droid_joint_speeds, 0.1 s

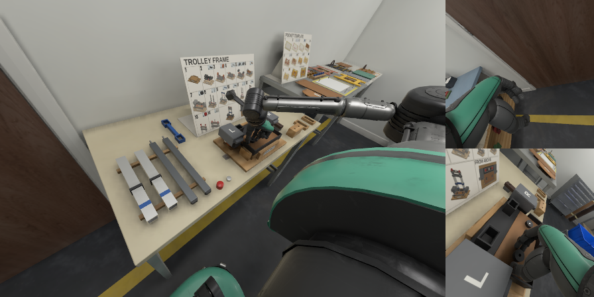R joints 39 102 -38 125 58 -92 121, 394 -493 826, 1 -1 -100, 2 -100 1, 29, tips 15 26 124, 24 69 125, 7 69 125, -10 40 62, -22 40 55. L joints -34 61 72 127 65 -86 33, 392 497 929, 0 0 -100, -90 -44 0, 31, tips 15 -24 125, 24 -70 125, 6 -70 125, -10 -40 66, -21 -39 60. Torso joints 156. Base. Head -42 34. Camera 171 -60 1198, 46 -55 -69, -65 -74 16

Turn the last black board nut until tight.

[0.19, 0.93, -0.71, 0.25, -0.23, 2.08, -1.45, 0.68, 0.000, 0.000, 0.000, 0.000, 0.000, 0.000, 0.000, 0.000, 0.000, 0.000, 0.000, 0.000, 0.002, -0.006, 0.013, 0.00, 0.03, -0.01, -0.01, -0.01, 0.00, 0.02, 0.68, 0.000, 0.000, 0.000, 0.000, 0.000, 0.000, 0.000, 0.000, 0.000, 0.000, 0.000, 0.000, 0.000, 0.000, 0.000, 0.000, 0.000, 0.000, 0.00, 0.00, 0.00]
